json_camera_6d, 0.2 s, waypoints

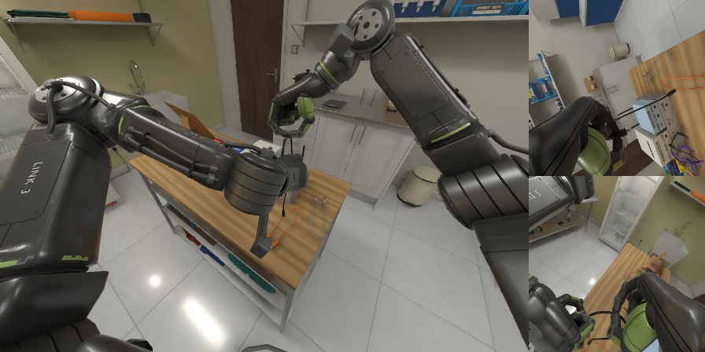R 49 -87 405, -10 86 50, -86 -33 39, 0, tips 18 35 107, 21 48 108, 6 45 64, -10 43 57, -22 42 52. L 28 1 440, -31 -12 94, -95 0 -31, 0, tips 17 -34 106, 19 -55 108, 6 -43 67, -10 -40 60, -21 -40 54. Base. Head 16 39. Camera 627, 0 -77 -63
{"right": {"position": [0.049, -0.087, 0.405], "rotation": [-0.499, 0.390, -0.774, -0.861, -0.326, 0.391], "gripper": 0.000, "thumb": [0.018, 0.035, 0.107], "index": [0.021, 0.048, 0.108], "middle": [0.006, 0.045, 0.064], "ring": [-0.010, 0.043, 0.057], "little": [-0.022, 0.042, 0.052]}, "left": {"position": [0.028, 0.001, 0.440], "rotation": [-0.035, 0.993, 0.110, -0.951, 0.000, -0.308], "gripper": 0.000, "thumb": [0.017, -0.034, 0.106], "index": [0.019, -0.055, 0.108], "middle": [0.006, -0.043, 0.067], "ring": [-0.010, -0.040, 0.060], "little": [-0.021, -0.040, 0.054]}, "base": [0.000, 0.000, 0.000], "head": [0.273, 0.681]}

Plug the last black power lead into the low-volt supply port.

{"right": {"position": [0.049, -0.087, 0.404], "rotation": [-0.499, 0.390, -0.774, -0.861, -0.326, 0.391], "gripper": 0.001, "thumb": [0.018, 0.040, 0.105], "index": [0.021, 0.044, 0.104], "middle": [0.006, 0.045, 0.064], "ring": [-0.010, 0.043, 0.056], "little": [-0.021, 0.042, 0.052]}, "left": {"position": [0.028, 0.001, 0.440], "rotation": [-0.035, 0.993, 0.110, -0.951, 0.000, -0.308], "gripper": 0.004, "thumb": [0.017, -0.030, 0.107], "index": [0.019, -0.058, 0.108], "middle": [0.006, -0.043, 0.069], "ring": [-0.010, -0.040, 0.061], "little": [-0.020, -0.041, 0.055]}, "base": [0.000, 0.000, 0.000], "head": [0.273, 0.682]}
